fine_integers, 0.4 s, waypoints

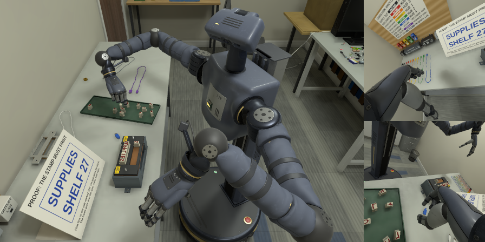R 438 -336 962, 1 2 -100, -20 98 2, 14, tips 15 26 124, 16 68 126, 6 43 74, -10 40 66, -21 39 59. L 460 338 1114, 0 0 -100, -100 0 0, 96, tips 15 12 123, 21 -106 124, 4 -106 125, -12 -107 122, -28 -104 102. Base. Camera 550 642 1690, -30 -68 -67, -91 41 0
43822,-33584,96217,-3155,31158,271,1403,1519,2648,12432,1574,6758,12587,583,4343,7391,-978,4002,6588,-2133,3922,5928,46038,33837,111411,22217,-22211,1,9600,1510,1203,12308,2108,-10567,12423,402,-10620,12530,-1250,-10690,12154,-2809,-10438,10221,0,0,0

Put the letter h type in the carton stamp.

43641,-39321,94426,-11107,29351,41,1377,1534,2652,12435,1557,6677,12588,623,4299,7346,-984,3999,6578,-2118,3937,5933,46071,33859,111433,22211,-22209,2,9600,1510,1203,12308,2108,-10567,12423,402,-10620,12530,-1250,-10690,12154,-2809,-10438,10221,2,3,2
